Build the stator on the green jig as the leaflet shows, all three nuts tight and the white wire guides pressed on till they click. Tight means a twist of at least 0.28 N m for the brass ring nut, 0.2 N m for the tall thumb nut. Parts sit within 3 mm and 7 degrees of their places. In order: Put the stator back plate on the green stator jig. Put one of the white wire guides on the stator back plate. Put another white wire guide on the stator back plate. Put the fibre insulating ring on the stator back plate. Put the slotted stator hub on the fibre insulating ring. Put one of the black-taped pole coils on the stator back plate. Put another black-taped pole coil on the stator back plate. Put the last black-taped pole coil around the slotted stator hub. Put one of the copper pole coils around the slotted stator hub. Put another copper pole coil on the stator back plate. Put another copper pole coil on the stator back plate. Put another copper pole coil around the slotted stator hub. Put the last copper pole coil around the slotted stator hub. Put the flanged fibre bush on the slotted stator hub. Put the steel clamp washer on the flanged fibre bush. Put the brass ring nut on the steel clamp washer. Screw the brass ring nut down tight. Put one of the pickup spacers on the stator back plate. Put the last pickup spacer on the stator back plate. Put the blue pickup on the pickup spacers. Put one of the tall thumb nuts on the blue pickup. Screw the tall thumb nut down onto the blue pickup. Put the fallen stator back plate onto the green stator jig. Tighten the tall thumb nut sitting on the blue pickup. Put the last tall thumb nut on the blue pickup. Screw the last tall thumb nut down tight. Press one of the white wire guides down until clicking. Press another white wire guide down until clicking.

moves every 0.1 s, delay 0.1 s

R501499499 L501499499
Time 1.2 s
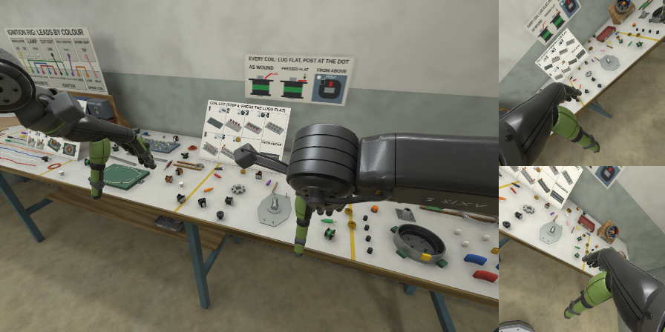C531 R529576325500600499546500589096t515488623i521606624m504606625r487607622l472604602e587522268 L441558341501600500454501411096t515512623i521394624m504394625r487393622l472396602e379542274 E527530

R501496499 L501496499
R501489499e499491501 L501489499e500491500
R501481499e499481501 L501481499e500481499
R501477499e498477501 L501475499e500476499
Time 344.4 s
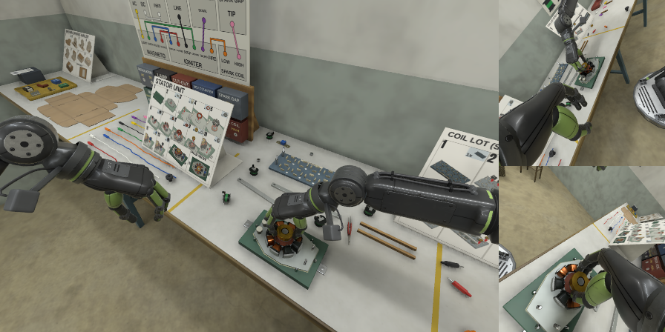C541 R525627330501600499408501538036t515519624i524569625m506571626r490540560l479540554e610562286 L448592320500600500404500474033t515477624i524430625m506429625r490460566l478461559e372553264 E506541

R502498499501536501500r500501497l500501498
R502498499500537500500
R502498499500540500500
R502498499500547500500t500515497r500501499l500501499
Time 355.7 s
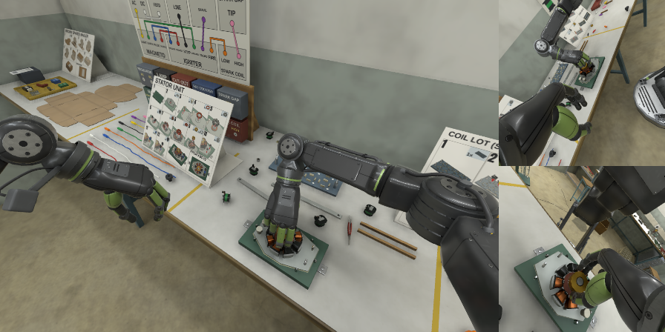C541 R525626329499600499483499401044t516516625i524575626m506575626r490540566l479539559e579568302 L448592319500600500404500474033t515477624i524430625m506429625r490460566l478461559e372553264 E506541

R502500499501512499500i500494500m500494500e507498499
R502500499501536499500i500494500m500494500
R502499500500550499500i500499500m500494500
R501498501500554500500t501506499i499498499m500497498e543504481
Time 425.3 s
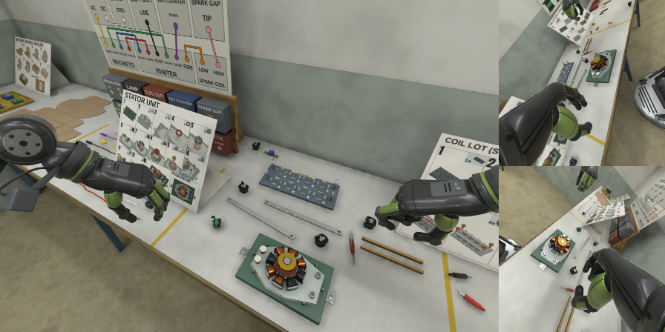C541 R573592306500600500411500546017t517524607i517569608m506543575r490541567l478539559e635552238 L448591320500600500404500474033t515477624i524430625m506429625r490460566l478461559e371554262 E506541

B499500441
B500501435
B500501431
B500500426
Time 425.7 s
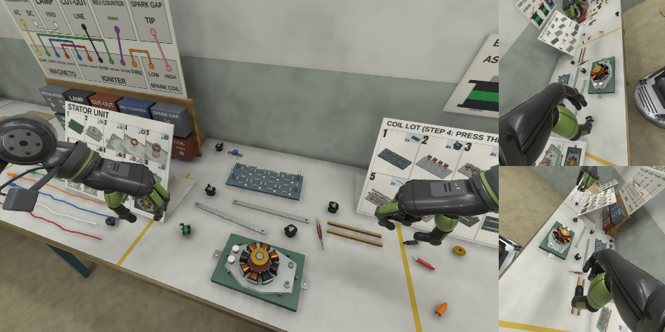C541 R572592307500600500411500546017t517524607i517569608m506543575r490541567l478539559e634552239 L448591320500600500404500474033t515477624i524430625m506429625r490460566l478461559e370554261 E506541

B500500423
B499500422
B499500420
B500501418
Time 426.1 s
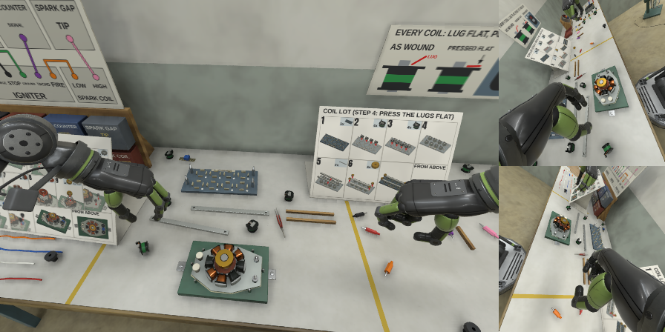C541 R573592306500600500411500546017t517524607i517569608m506543575r490541567l478539559e634552239 L448592320500600500404500474033t515477624i524430625m506429625r490460566l478461559e370554260 E506541

B500501418
B500500419
B500500419
B499501421
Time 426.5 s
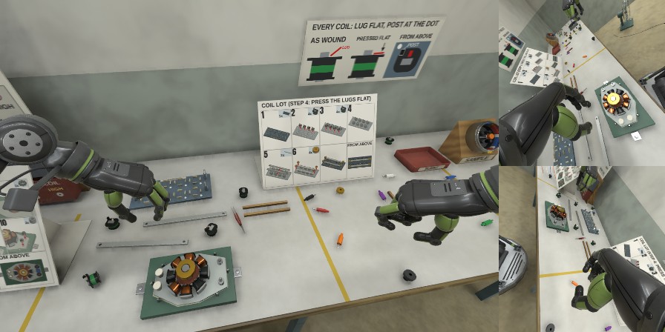C541 R573592306500600500411500546017t517524607i517569608m506543575r490541567l478539559e635552239 L448592320500600500404500474033t515477624i524430625m506429625r490460566l478461559e370554260 E506541

B499500424
B500500428
B500500432
B500501438
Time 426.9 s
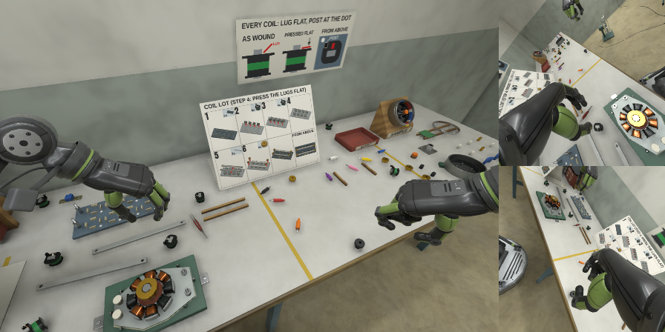C541 R572592307500600500411500546017t517524607i517569608m506543575r490541567l478539559e634552239 L448591320500600500404500474033t515477624i524430625m506429625r490460566l478461559e370554261 E506541

B500501443
B500500448
B499500454
B499500461
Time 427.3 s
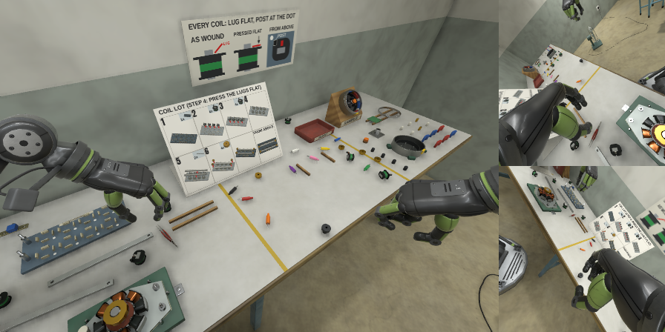C541 R573592306500600500411500546017t517524607i517569608m506543575r490541567l478539559e635552237 L448592320500600500404500474033t515477624i524430625m506429625r490460566l478461559e371554262 E506541

B500500467
B500500475
B500500483
B500500491
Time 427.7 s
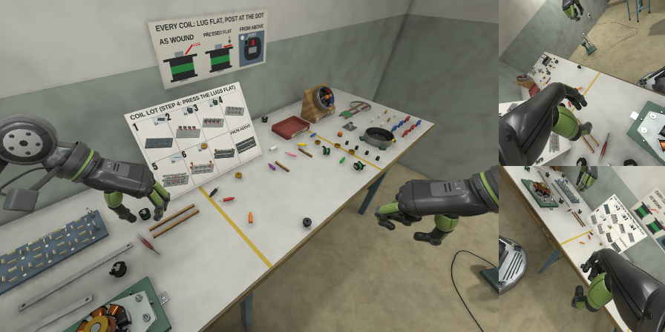C541 R572592306500600500411500546017t517524607i517569608m506543575r490541567l478539559e635552236 L448591320500600500404500474033t515477624i524430625m506429625r490460566l478461559e371554264 E506541

hold
hold
hold
hold
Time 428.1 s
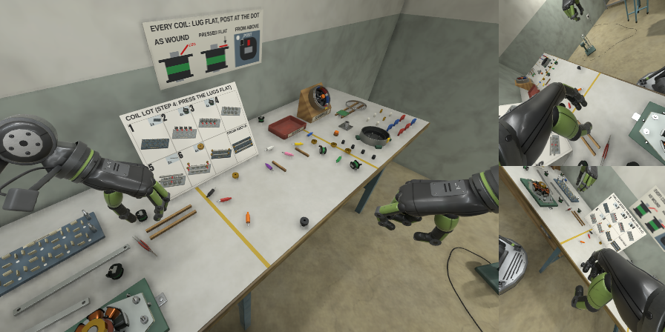C541 R573592306500600500411500546017t517524607i517569608m506543575r490541567l478539559e635552235 L448591320500600500404500474033t515477624i524430625m506429625r490460566l478461559e371554265 E506541

L488503502500495500500t500501500i500498500m500498500
L474507504500490500500
L462510505500486500500
L455511507500483500500t500501500
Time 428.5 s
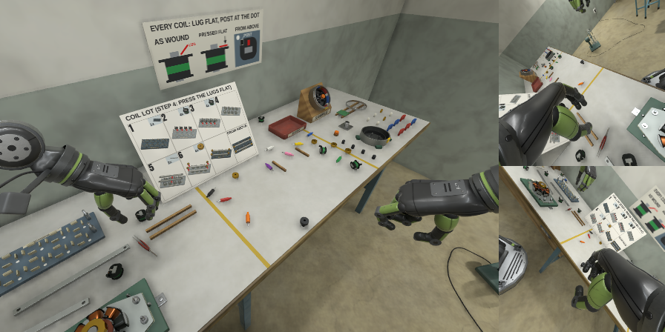C541 R572592306500600500411500546017t517524607i517569608m506543575r490541567l478539559e635552235 L440594321500600500407500464035t515478624i524428625m506428625r490460566l478461559e370553260 E506541

L452512508500481500500
L452512507500481500500
L452511506501482501500
L452510504501482501500
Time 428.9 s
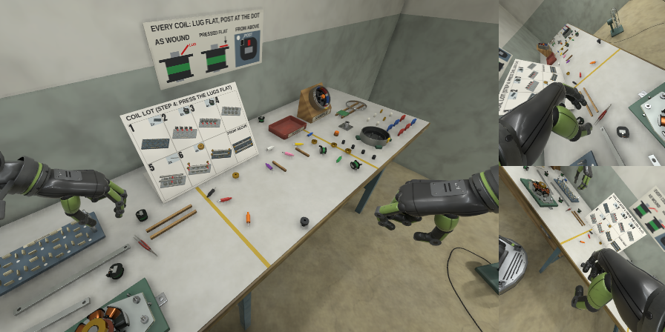C541 R573592307500600500411500546017t517524607i517569608m506543575r490541567l478539559e635552235 L419599325500600499421500439036t515479624i524428625m506427625r490460566l478461559e368551246 E506541

L451508502500481501500
L451506501500481500500e500499480
L451505499500482500500
L450504498500482501500
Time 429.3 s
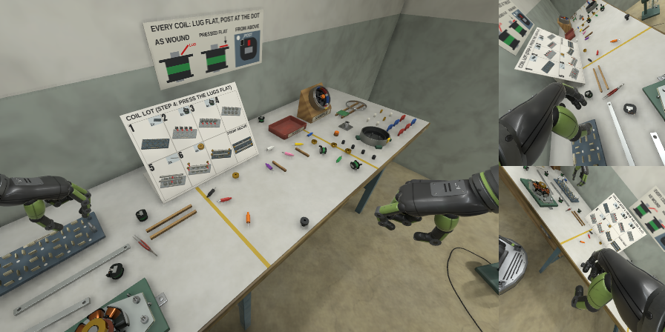C541 R573592307500600500411500546017t517524607i517569608m506543575r490541567l478539559e635552235 L397603326501600500441500419036t515479624i524428625m506427625r490460566l478461559e368549237 E506541

L450505498500482501500
L451504498500482501500
L451504498500481501500
L452504498500481501500
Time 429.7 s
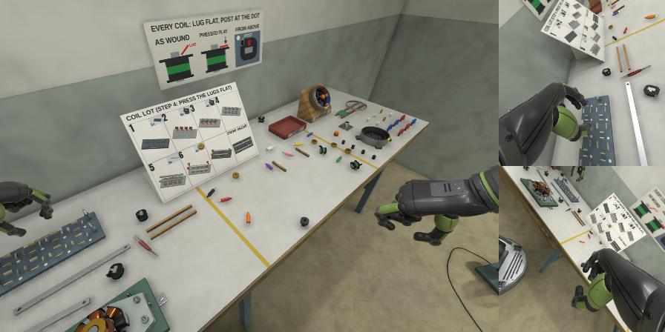C541 R573592307500600500411500546017t517524607i517569608m506543575r490541567l478539559e635552235 L375605326500600500466500406036t515479624i524428625m506427625r490460566l478461559e368548231 E506541

L451504498500482501500
L451504498501482501500
L452504498501482501500
L451504498500481501500
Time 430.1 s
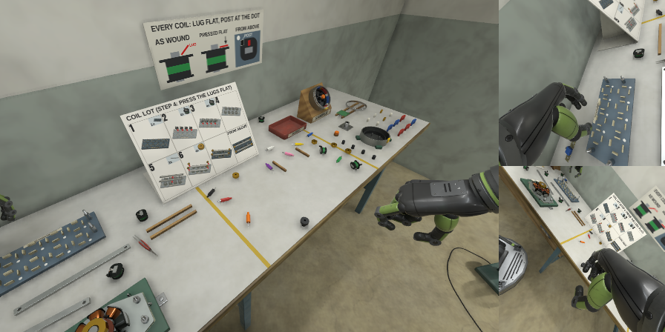C541 R573592307500600500411500546017t517524607i517569608m506543575r490541567l478539559e635552235 L353608325500600500494500400036t515479624i524428625m506427625r490460566l478461559e368547230 E506541

L451504499500481500500
L452504499500482500500
L452506498500482501500
L454509499500482502500
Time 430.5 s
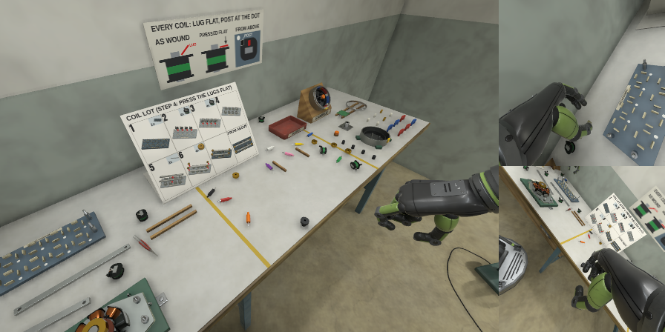C541 R573592307500600500411500546017t517524607i517569608m506543575r490541567l478539559e635552235 L331610324501600500522500402036t515479624i524428625m506427625r490460566l478461559e368548235 E506541

L459519499500481501500
L467529499500482501500
L481532500500485501500
L493528500500488501500
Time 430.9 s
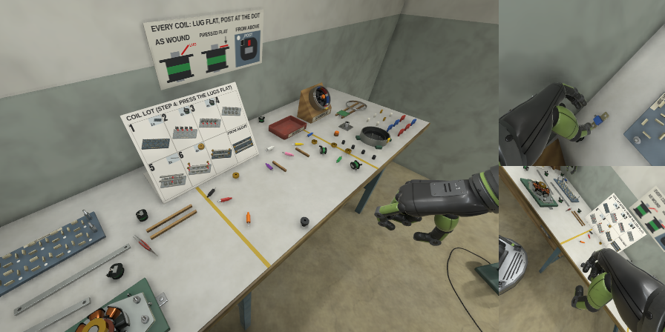C541 R573592307500600500411500546017t517524607i517569608m506543575r490541567l478539559e635552235 L314620324501600500548500412036t515479624i524428625m506427625r490460566l478461559e368551244 E506541

L500516500500493501500
hold
L501499500
hold
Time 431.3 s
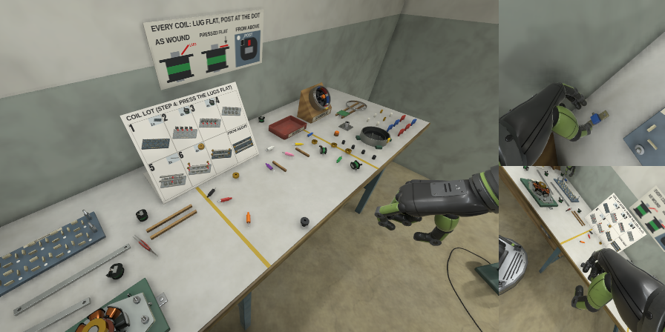C541 R573592306500600500411500546017t517524607i517569608m506543575r490541567l478539559e635552235 L313626324500600500555500417036t515479624i524428625m506427625r490460566l478461559e368553247 E506541

hold
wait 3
L502498501
hold
hold
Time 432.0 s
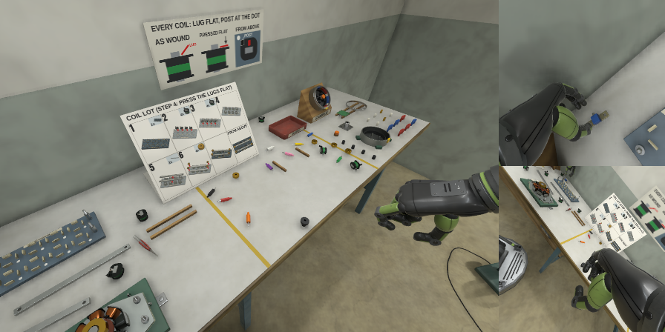C541 R573592307500600500411500546017t517524607i517569608m506543575r490541567l478539559e635552235 L313626324500600500555500417036t515479624i524428625m506427625r490460566l478461559e368553247 E506541

hold
L503508500500497500500
L505518500500494500500
L505521500
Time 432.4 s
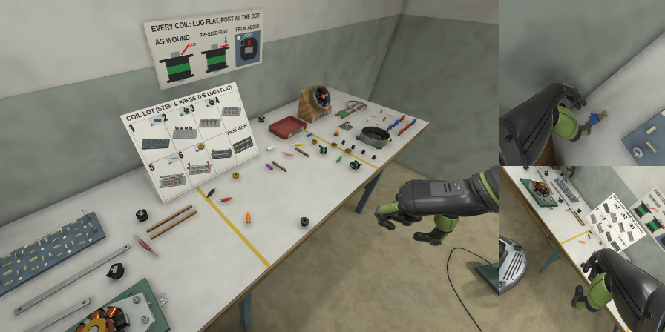C541 R573592307500600500411500546017t517524607i517569608m506543575r490541567l478539559e635552235 L313629324500600500558500418036t515479624i524428625m506427625r490460566l478461559e368553248 E506541

L502519499
L500513499500499501500
L501508499
L501502500
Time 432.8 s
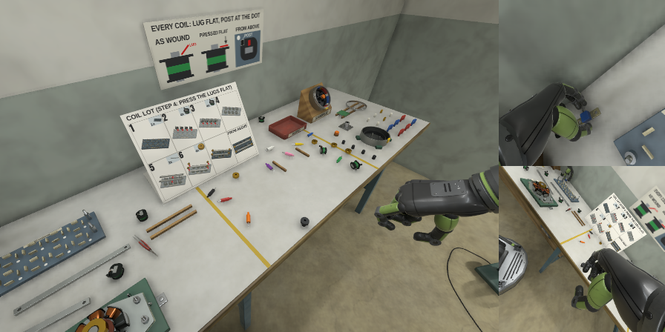C541 R573592306500600500411500546017t517524607i517569608m506543575r490541567l478539559e635552235 L314637324500600500560500420036t515479624i524428625m506427625r490460566l478461559e369555251 E506541

hold
hold
Lt500495500i500504500m500505500
hold
L501499499t500495500i500504500m500505500
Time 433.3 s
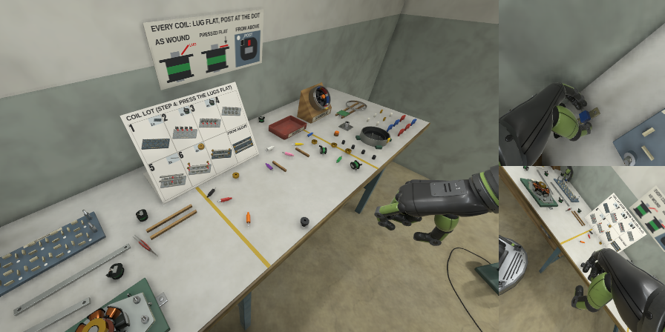C541 R573592306500600500411500546017t517524607i517569608m506543575r490541567l478539559e635552235 L314638324500600500560500420031t515476624i524430625m506430625r490460566l478461559e369555251 E506541

Lt500496500i500504500m500505500
Lt500496500i500504500m500505500
Lt500501500i500504500m500499500
Li500504500m500499500
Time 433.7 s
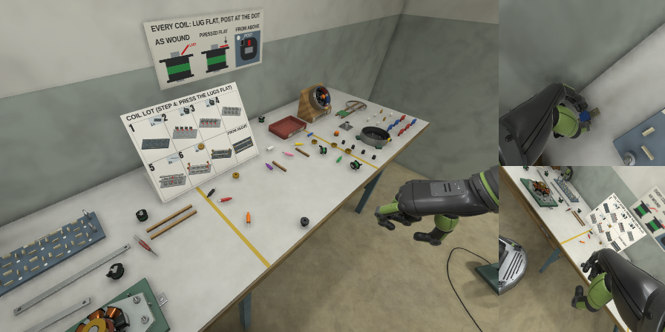C541 R573592307500600500411500546017t517524607i517569608m506543575r490541567l478539559e635552235 L314638324500600500560500420023t515473625i524435625m506434626r490460566l478461559e369555251 E506541

Li500504501
Li500504500
Li500505500
Li500506500
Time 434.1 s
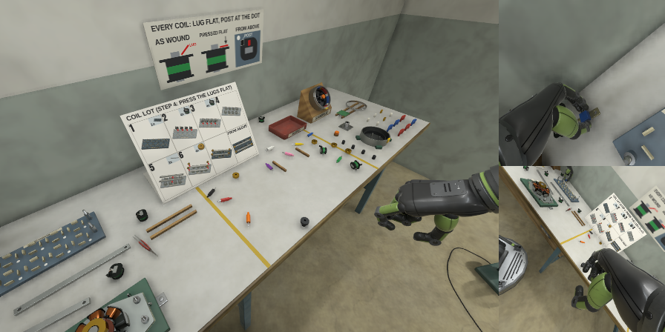C541 R573592307500600500411500546017t517524607i517569608m506543575r490541567l478539559e635552235 L314638324500600500560500420023t515474624i524440626m506433626r490460566l478461559e369555251 E506541

L501498500i500506500
L501494500t501494499i499502499m500503499r500500499
L501489500t501487497i498503498m500505498r500500497l501499498
L500479500t502483496i498505497m500507498
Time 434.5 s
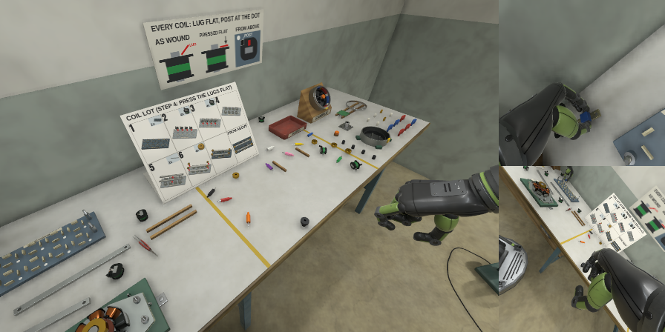C541 R573592306500600500411500546017t517524607i517569608m506543575r490541567l478539559e635552235 L314636324500600500560500420020t515474624i524443626m506435625r490460566l479461559e369555251 E506541

L501469500t502487497i498508497r500500497l501499497
L503457500500499500500t502490498i498510497r500500497
L507450501500497500500t502492498i499509497m500502499r500500497l500500498
L519453504500495500500r500500497l500500498e499492481
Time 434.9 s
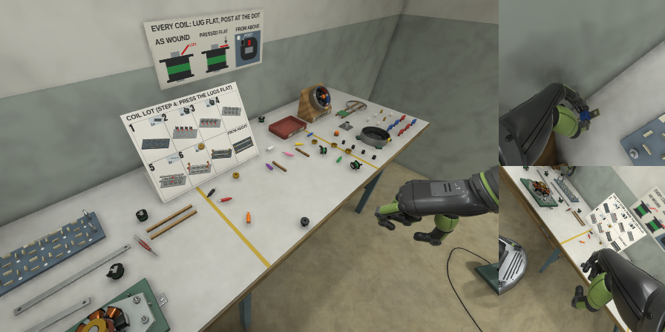C541 R573592306500600500411500546017t517524607i517569608m506543575r490541567l478539559e635552235 L315622325500600500561500421016t514471624i524441626m507438624r490460562l479460556e368551245 E506541

L532462508500493500500t503489497i498509497m499503499r500500497l500500498e500496483
L543476511500492500500t503487497l500499498
L550490512500492500500i498509497m500504499r500499498l500499498
L553497513500492500500r500499498l500499498
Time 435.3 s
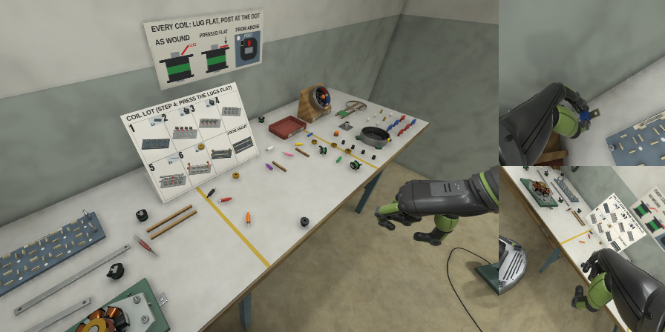C541 R573592307500600500411500546017t517524607i517569608m506543575r490541567l478539559e635552235 L330608328499600500569500428016t514471624i524442626m506438624r490460559l479459553e368549238 E506541

L553499512500492499500i498510496
L554499513500492499500r499499499l500499499
L554499513500492500500
L552499512500493500500
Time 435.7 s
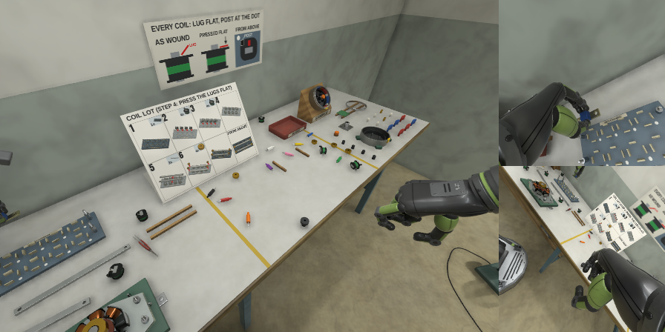C541 R573592307500600500411500546017t517524607i517569608m506543575r490541567l478539559e635552235 L353608334499600500578500437016t514471624i524442626m507438624r490459557l478458551e368549241 E506541

L553499512500493499500r500498499
L553500512500492499500
L553500513500492500500
L552499513500493500500
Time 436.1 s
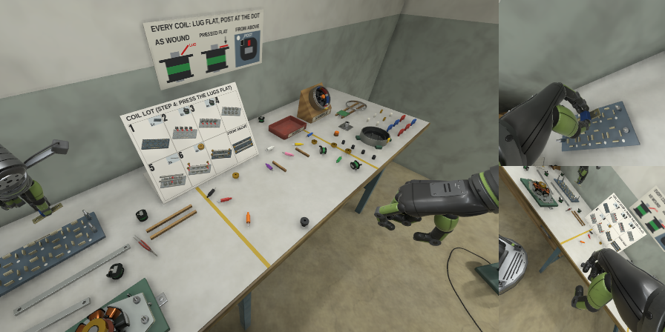C541 R573592306500600500411500546017t517524607i517569608m506543575r490541567l478539559e635552235 L376608339500600501585501447016t514471624i524442626m507439624r490457556l478458551e368553252 E506541

L553499512500493500500
L553499512499492500500e515512544
L553499512499492499500t504486496
L552498512500492500500
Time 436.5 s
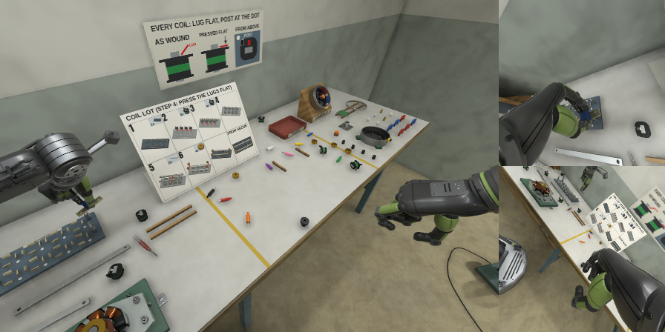C541 R573592306500600500411500546017t517524607i517569608m506543575r490541567l478539559e635552235 L400608344500600500590500457016t514471624i524442626m507439624r490457556l478458551e374559270 E506541

L552499511500493500500
L552499511500493500500e533506544
L552499511500492500500e537494544
L552499512500492500500e538483541
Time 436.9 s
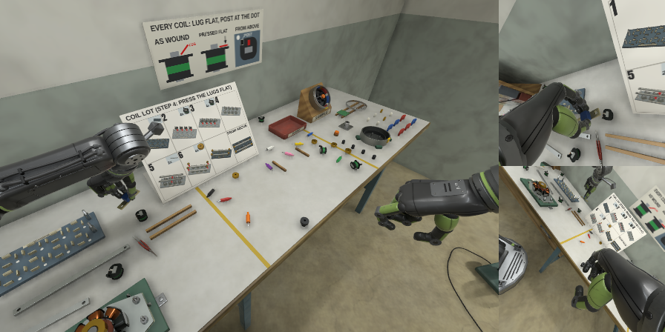C541 R572592306500600500411500546017t517524607i517569608m506543575r490541567l478539559e635552235 L423608349500600500595500468016t515471624i524442626m507439624r490457556l478458551e387563290 E506541

L551499512500493500500e542480538
L552498511500493500500e545483534
L552498511500493499500e547482530
Re500501501 L552499511500492499500e552480526
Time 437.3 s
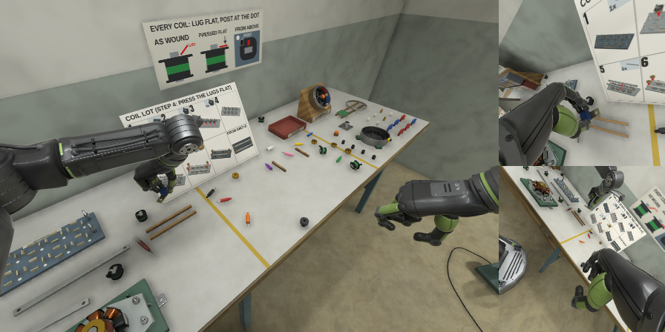C541 R572592306500600500411500546017t517524607i517569608m506543575r490541567l478539559e635552235 L446608355499600500598500479016t515471624i524442626m507439624r490457556l478458551e405556307 E506541

L549499511500492500500e553481521
L542499509500494500500e549482515
L532499506501496499500e538484509
L516498503501498499500e521491504
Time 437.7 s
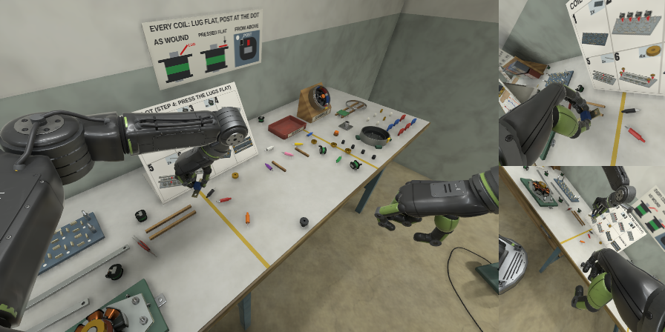C541 R572592306500600500411500546017t517524607i517569608m506543575r490541567l478539559e634552234 L466608359499600499599501490016t515471624i524442626m507439624r490457556l478458551e428547316 E506541

hold
hold
L498499499
hold
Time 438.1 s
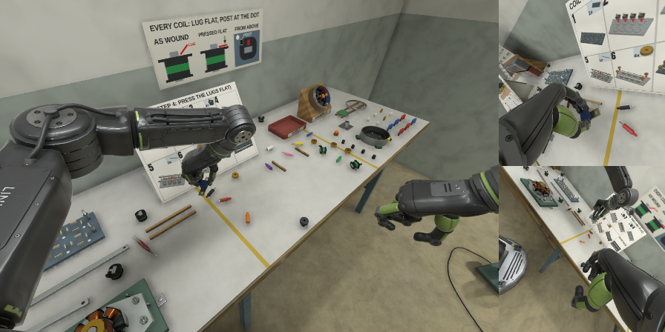C541 R572592306500600500411500546017t517524607i517569608m506543575r490541567l478539559e635552235 L469608360500600500600500491016t515471624i524442626m507439624r490457556l478458551e433545317 E506541

hold
L499500498
L498500498
hold
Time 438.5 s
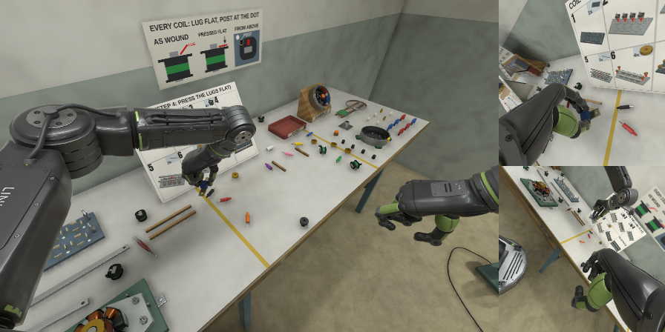C541 R572592306500600500411500546017t517524607i517569608m506543575r490541567l478539559e634552235 L469608360500600500600500491016t515471624i524442626m507439624r490457556l478458551e432545317 E506541

L498499499
hold
hold
B499499502
B498495510
